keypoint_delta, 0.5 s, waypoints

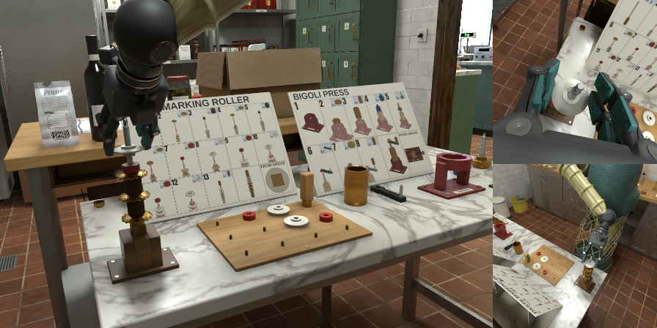R -213 133 690, -38 71 60, 84 -1 54, 52. Camera 373, -1 27 96, 100 4 0

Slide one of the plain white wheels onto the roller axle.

R500518499488499493512499509
